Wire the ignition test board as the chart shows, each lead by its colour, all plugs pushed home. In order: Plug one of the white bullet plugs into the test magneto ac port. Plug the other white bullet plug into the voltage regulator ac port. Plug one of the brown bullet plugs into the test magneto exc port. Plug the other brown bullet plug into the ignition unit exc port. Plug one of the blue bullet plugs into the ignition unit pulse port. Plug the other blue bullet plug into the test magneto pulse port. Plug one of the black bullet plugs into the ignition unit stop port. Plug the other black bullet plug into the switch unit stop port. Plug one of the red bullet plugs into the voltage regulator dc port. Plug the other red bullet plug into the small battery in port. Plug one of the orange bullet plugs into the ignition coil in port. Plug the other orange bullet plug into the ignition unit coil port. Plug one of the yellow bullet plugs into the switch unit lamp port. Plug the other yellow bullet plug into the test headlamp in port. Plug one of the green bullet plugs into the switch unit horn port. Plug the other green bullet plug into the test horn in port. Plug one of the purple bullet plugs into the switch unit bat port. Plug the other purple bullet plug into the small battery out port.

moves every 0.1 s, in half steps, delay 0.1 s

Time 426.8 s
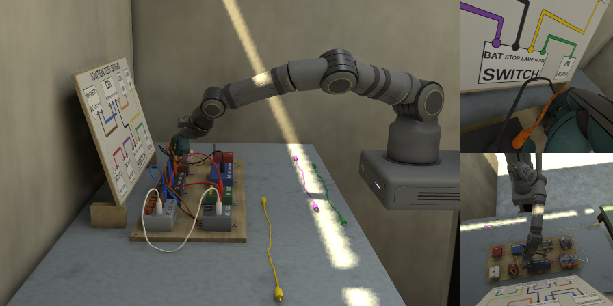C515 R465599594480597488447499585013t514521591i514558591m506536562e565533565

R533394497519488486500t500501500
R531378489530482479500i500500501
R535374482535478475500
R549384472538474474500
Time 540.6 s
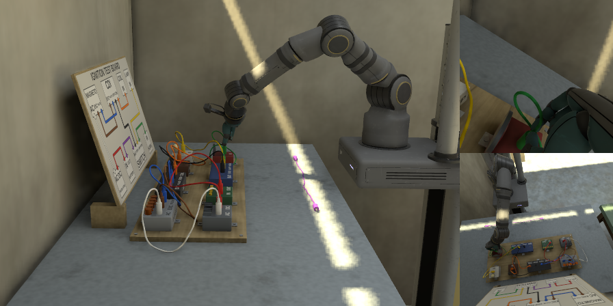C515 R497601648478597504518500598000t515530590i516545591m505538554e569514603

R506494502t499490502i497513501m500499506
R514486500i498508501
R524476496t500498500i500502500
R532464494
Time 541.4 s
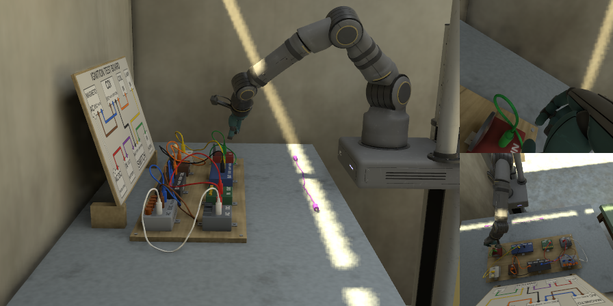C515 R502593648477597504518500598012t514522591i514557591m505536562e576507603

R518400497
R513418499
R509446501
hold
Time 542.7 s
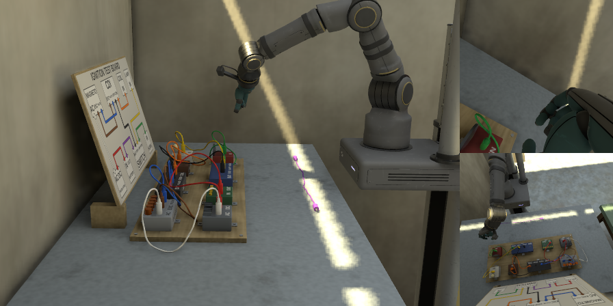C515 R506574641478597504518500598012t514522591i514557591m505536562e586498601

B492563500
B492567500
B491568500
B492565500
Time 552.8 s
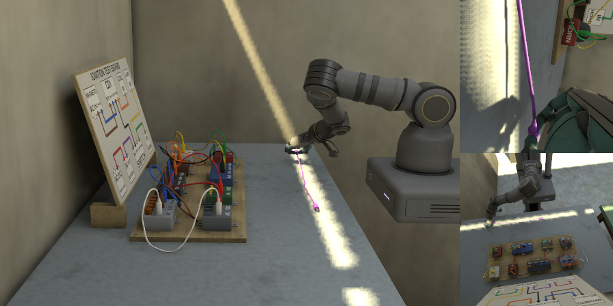C515 R556613674498565576400500497003t514527591i516548592m506537553e559540578

hold
R494468494500506500500
R490440486498514499500e506454457
R484418480497528501500e512432432
R482416477494540501500e520424420
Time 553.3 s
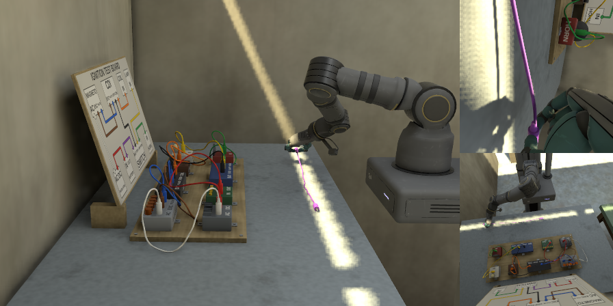C515 R556610673500565576400500499003t514527591i516548592m506537553e560537576

R479420473492548502500e532418421
R479424470489552502500
R476430463488554504500
R474434460486556503500
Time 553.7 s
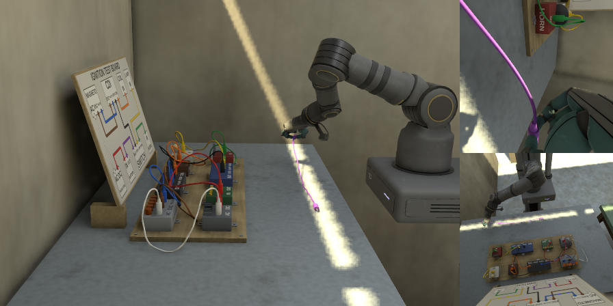C515 R553597669515568572402500521003t514527591i516548592m506537553e563525565

R470440455485554505500
R466446450483554508500
R465454447484552511500
R463460443483552513500
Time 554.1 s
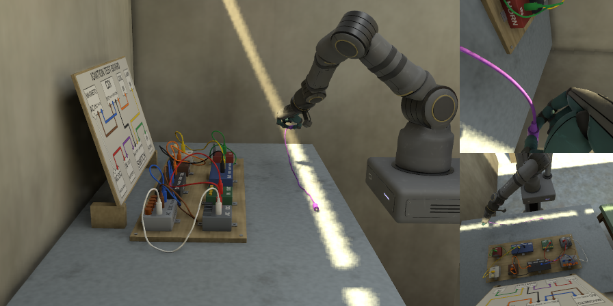C515 R549588662532574559412500548003t514527591i516548592m506537553e574510560

R463468439481552514500
R463474436480550516500
R462482433481550519500
R462488433480548520500
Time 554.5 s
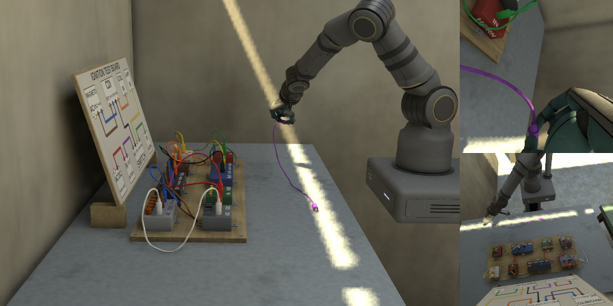C515 R545584654539580545426499567003t514527591i516548592m506537553e582502561

R462492433481548523500
R462494433481546526500
R462496433485546528500
R464498434485544531500
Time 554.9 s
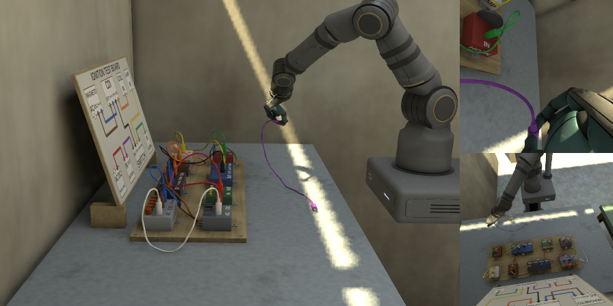C515 R538582642538589524448500585003t514527591i516548592m506537553e584501560

R465498433487544532500
R465498433489544533500
R465498433490544534500t503515491
R465500433492542535500
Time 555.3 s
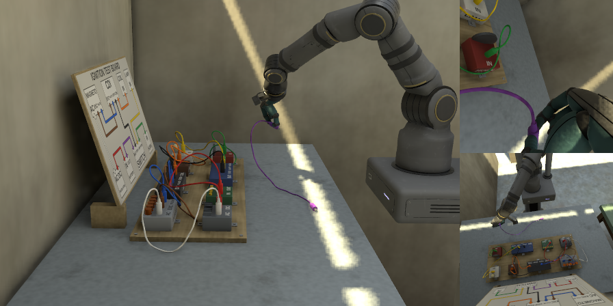C515 R533582633528595511466499594003t514527591i516548592m506537553e584501557

R466500431494540536500
R466500431495540537500
R467500429497540538500
R467500429499540539500
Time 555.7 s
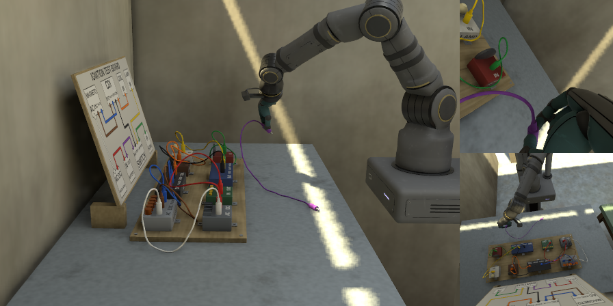C515 R527582621509600502490499600003t516527591i516548592m506537553e585502552

R467500429502538542500
R467502429505538541500
R465504428506538542500
R465504428508538540500
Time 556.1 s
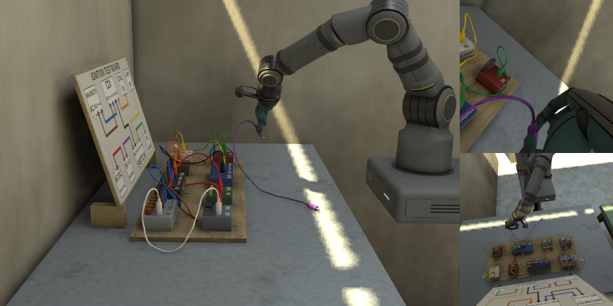C515 R521582610489599503511499599003t516527591i516548592m506537553e587503545

R465508428509536541500
R465510428512536541500
R466514426515534540500
R465520428518534540500
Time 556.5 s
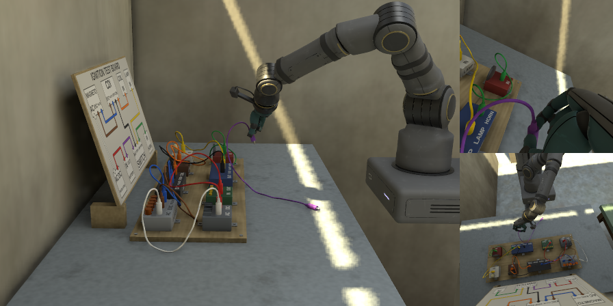C515 R515583599469594511531499595003t516527591i516548592m506537553e588508535

R469530433519534541500
R470542439520534539500
R472560451520532536500
R472572466517526530500
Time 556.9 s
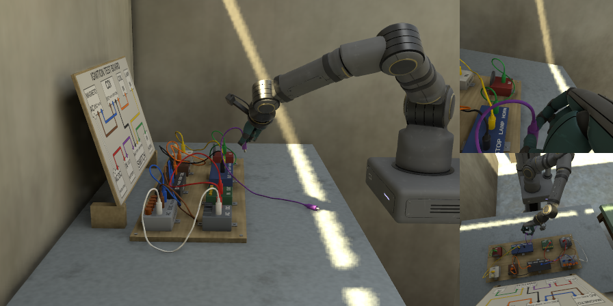C515 R510586589453584527548498588003t516527591i516548592m506537553e588520523

R476570482512518519500
R482556495507510511500
R489534502
hold
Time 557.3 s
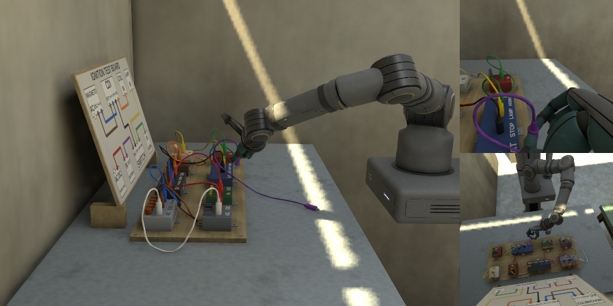C515 R506596585447575539558498581003t516527591i516548592m506537553e585533518

hold
hold
hold
R481500512498498499500
R461502520498498496500
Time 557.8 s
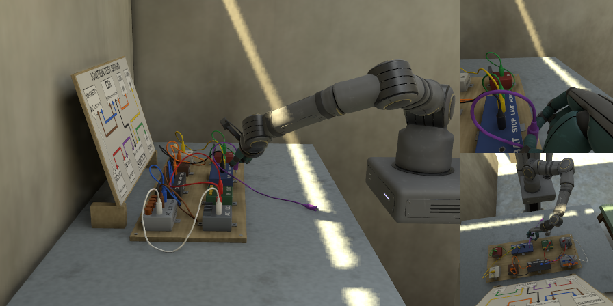C515 R505598585446574540559499581003t516527591i516548592m506537553e584535518

R447506528496498495500
R446512530496498495500
R460516522
R477518514
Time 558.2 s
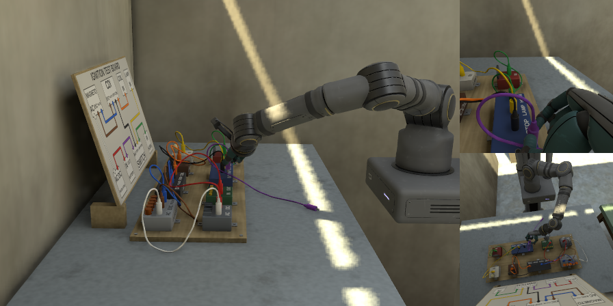C515 R499599588448576538558499582003t516527591i516548592m506537553e578537522

R489516507498500499500
R496514502
R499510502
R501508503
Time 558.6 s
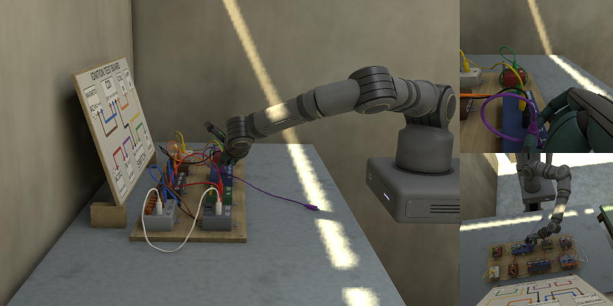C515 R496602590448577538558499582003t516527591i516548592m506537553e575539525

hold
R500504500
Rt500515492i503485490
hold
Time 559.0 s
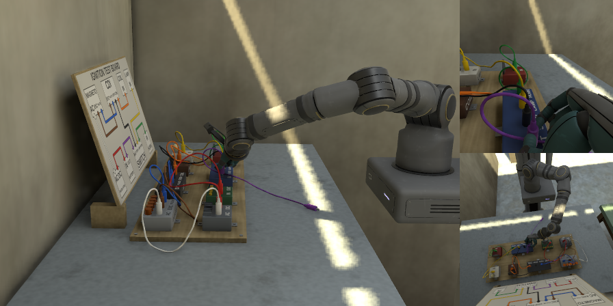C515 R496603590448577537558499582003t516527590i516548592m506537553e575539525

hold
hold
hold
hold
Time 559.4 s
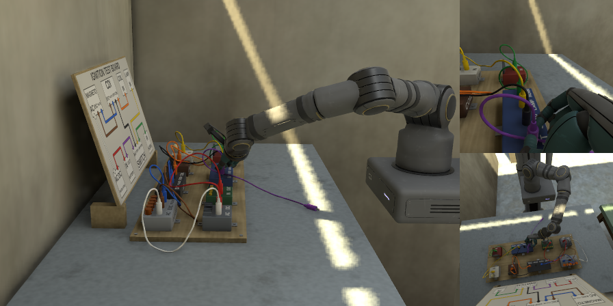C515 R496603589448577537558499582003t515527591i516548592m506537553e575539525

hold
hold
Rt502517490i504483488
Rt502520488i504481485
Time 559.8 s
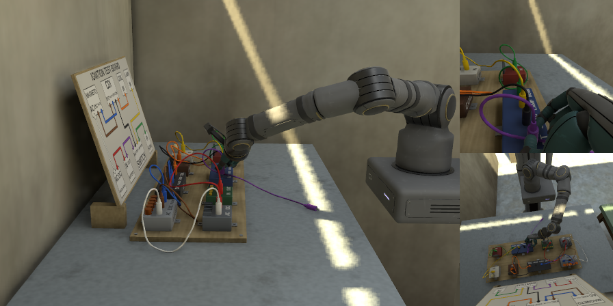C515 R496603589448577537558499582003t515527591i516548592m506537553e575539525

R499502502
R499506502
R499508502
R499510502
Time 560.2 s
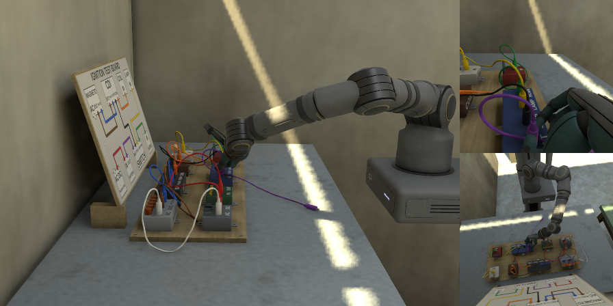C515 R496603589448577537558499582003t515527591i516548592m506537553e575539525

R499512502
hold
R499510502
hold
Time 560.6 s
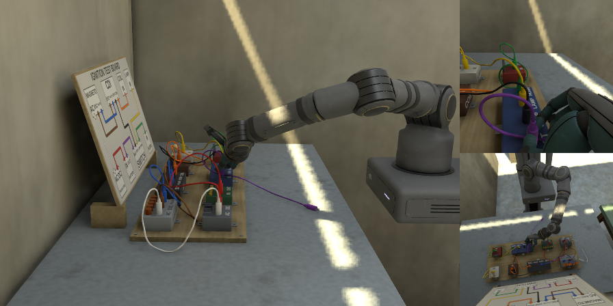C515 R496604589448577537558499582003t516527591i516548591m506537553e575540525

hold
hold
hold
hold
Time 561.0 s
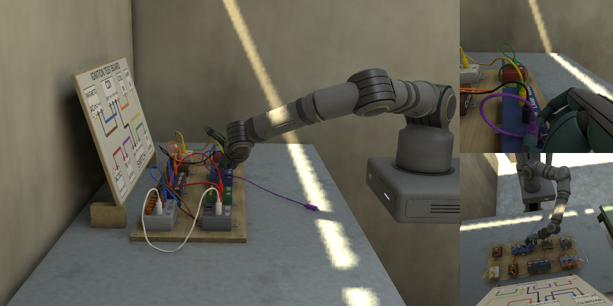C515 R496604589448577537558499582003t516527591i516548591m506537553e575540525

hold
hold
hold
hold
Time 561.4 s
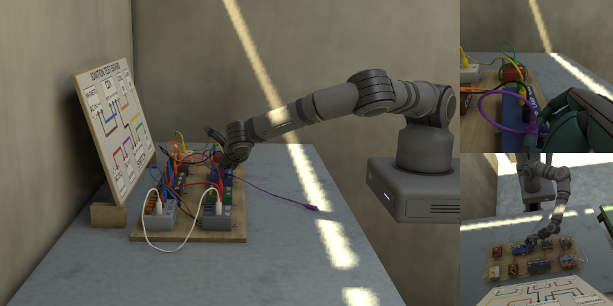C515 R496604589448577537558499582003t516527591i516548591m506537553e575540525

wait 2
Ri504482487
R499502502t500510495i502490495
R500500500t500499500i500499500
R499496502i499501500
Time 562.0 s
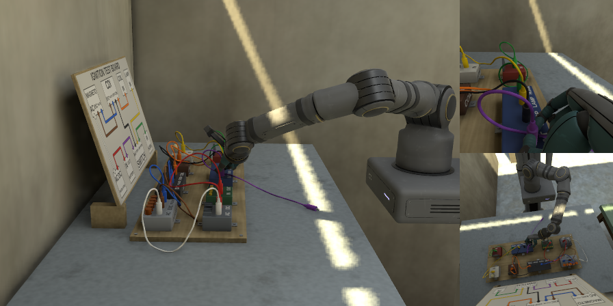C515 R496604589448577537558499582003t516527591i518548592m506537553e575540525

R499494502498500499500t500498500i496503500
R499492502492500490500t500498500i499503500
R499490502485500479500t500497500i499503500
R499486502479500470500t500496500i499503500
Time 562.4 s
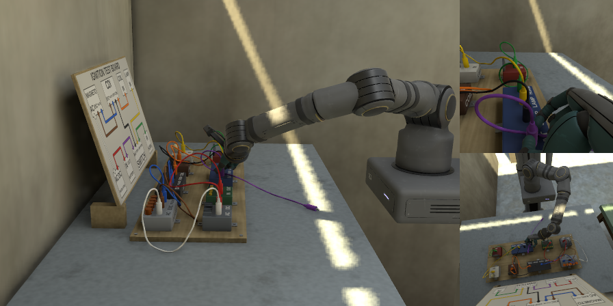C515 R496604589449578537558499582007t516525591i516550592m506537553e574540525

R499484502475500465500t499499500i499504500m500499504
R499484502473500464500t499501500m500499506
R499482502472500466500t499502500m500499507
R498480503472500466500m500500505
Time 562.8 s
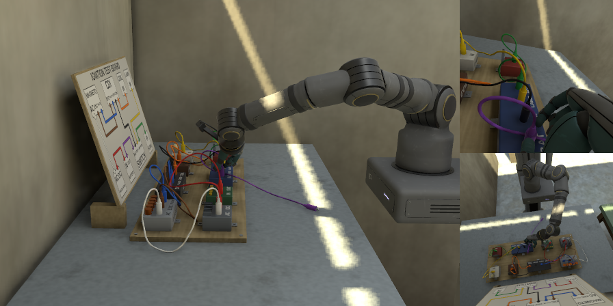C515 R496603589463589527558499582010t515522591i515554592m506536556e571535532

R499480502474500467500m500500504
R499484502480500475500i499500500
hold
hold
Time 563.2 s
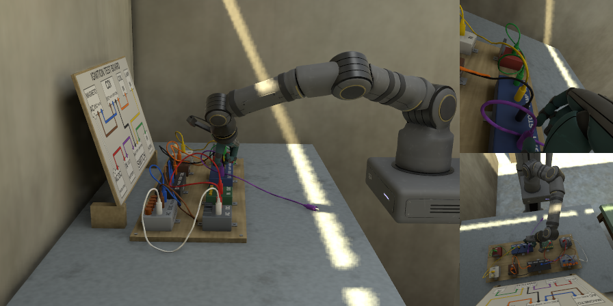C515 R496600589479597515558500582009t515524591i515555592m506536562e566533540

hold
hold
hold
R498500503t500505500i501495500
R497500505
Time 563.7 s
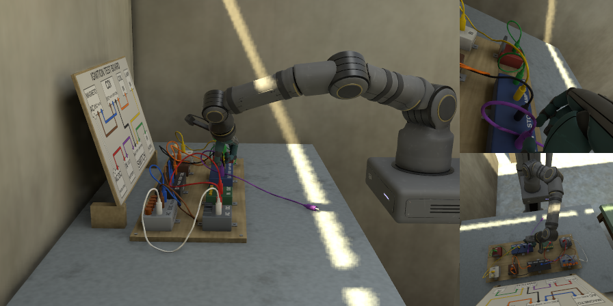C515 R497600589481597513558500582009t515524591i514555592m506536562e566533542

Ri501494500
Ri501495500
Ri500495500
Rt499501500i500495500
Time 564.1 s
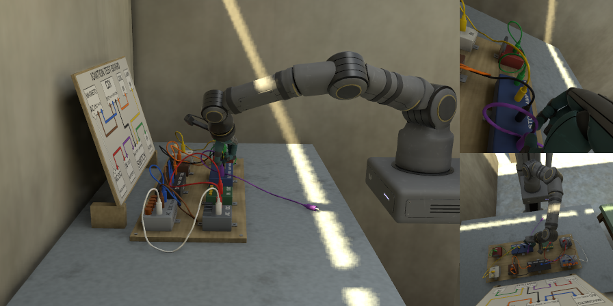C515 R496600589481597513558500582001t515528591i516548592m506536562e565533542

R502500501t499503499i500495499
R503502502t500504499
R503504502t501504498i501496497
R502506501i501495497m500500499
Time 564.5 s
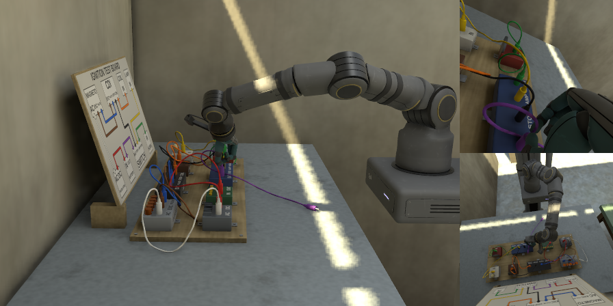C515 R496600589481597513558500582000t515530591i516544592m506536562e565533542

R500508500t500504498m500500498
R500510500t500505498i501494497
R500514500t500506498m500500498
R500516500t500507497i501493496
R499516502
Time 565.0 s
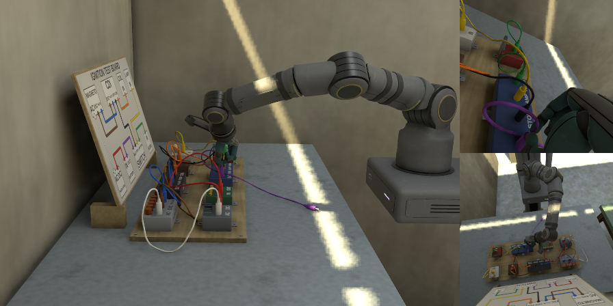C515 R497600589481597513558500582000t515529590i516544592m506536560e565533542

R499516502t501508497i502492496m500500499
R499514502
R497516501t502510496i502491495m500501499
hold
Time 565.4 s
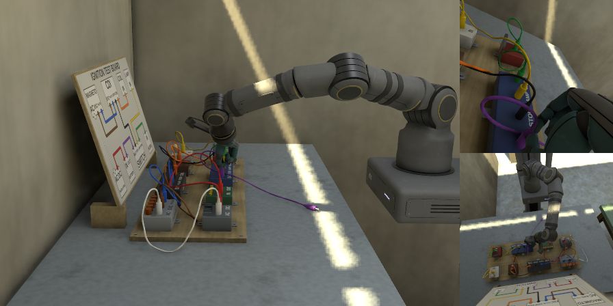C515 R497601589481597513558500582000t514529591i516544592m506536559e565534542

Rt502511495i502490494m500500499
hold
Rt502512494i502489493
hold
Rt502513494i502488493m500500499
hold
R496516502t502514493i502487492
R496518502
R497520501t502516492i503486491m500500499
R497522501499500497500
Rt502517491i503485490
hold
Rt503518490i504484489m499501499
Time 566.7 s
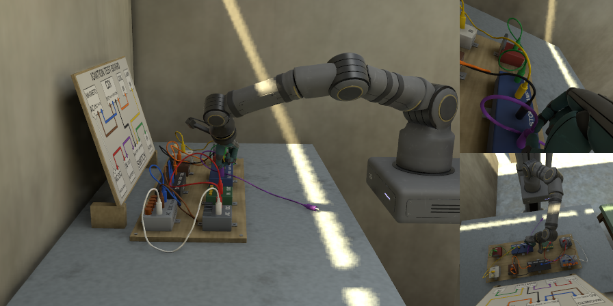C515 R497602589481597513558500582000t514529590i516544591m506537556e565534542

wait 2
R496524502t503519489i504483488m500500499
R496526502
R496528502t503521488i504482487
R497530501
hold
Rt504522487i505481486m500500499
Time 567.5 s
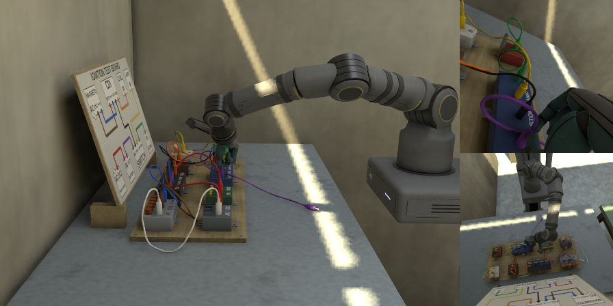C515 R497602589481597513558500582000t514529589i516544591m505537555e565535542

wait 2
R497522501498500499500t501513495i502489494
R497514501t500500501i500499500m500500501
R499506502500498500500t500499500i500501500
R499498502t500498500i500501500
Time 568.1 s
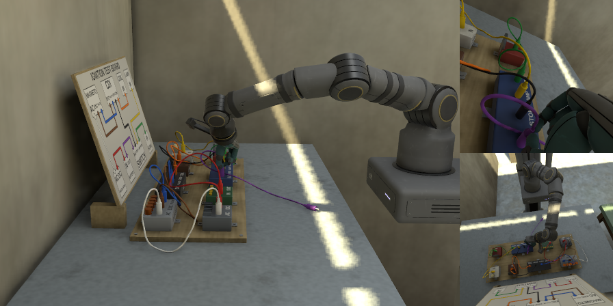C515 R497602589480597513558501582000t514529589i516544590m505537554e565534542

R507492497t500497501i500502501
R513484491t500496501i500503501
R527468484t499493502i498511501m500499503
R538450477498502496500t500495501m500500505
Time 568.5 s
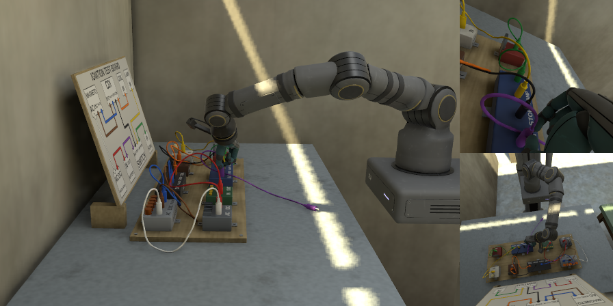C515 R497602589480597513557500582003t514526589i516546590m505537555e566533540

R546424472490502486500t500498501m500500505
R554408470480504475500m500500504
R567410465472506466500m500500503
R582426457466508460500
